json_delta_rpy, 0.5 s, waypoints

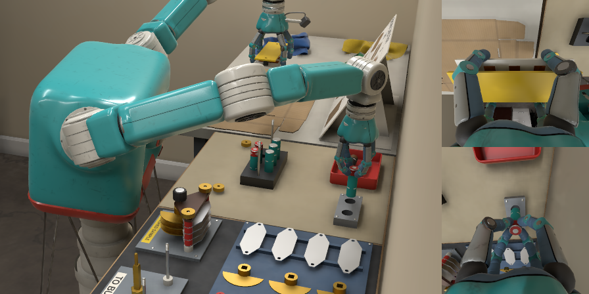R 596 -126 897, 0 0 -100, 47 -88 0, 15, tips 0 -13 123, 14 0 123, 0 15 123, -15 0 123. L 406 317 1002, 0 0 -100, 54 -84 0, 101, tips 0 60 124, 59 0 124, 0 -55 124, -54 0 124. Base. Camera 401 -1384 1536, -7 90 -43, 100 8 1

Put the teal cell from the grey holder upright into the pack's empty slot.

{"right": {"position": {"x": -39.6, "y": 38.6, "z": 68.4}, "rotation": {"roll": -0.3, "pitch": -0.2, "yaw": -0.9}, "grip": 0.00, "thumb": {"thumb_x": 0.0, "thumb_y": 12.0, "thumb_z": -7.0}, "index": {"index_x": -18.0, "index_y": 0.0, "index_z": -10.9}, "middle": {"middle_x": 0.0, "middle_y": -18.4, "middle_z": -10.4}, "ring": {"ring_x": 17.5, "ring_y": 0.0, "ring_z": -10.0}}, "left": {"position": {"x": -0.1, "y": 0.1, "z": 0.6}, "grip": 0.69, "thumb": {"thumb_x": -1.0, "thumb_y": -9.4, "thumb_z": 1.0}, "index": {"index_x": -10.0, "index_y": -3.0, "index_z": 1.0}, "middle": {"middle_x": -5.0, "middle_y": 15.9, "middle_z": 0.0}, "ring": {"ring_x": 14.9, "ring_y": -3.0, "ring_z": 0.0}}, "base": {"forward": -0.1, "left": 0.0, "turn_left": 0.0}}
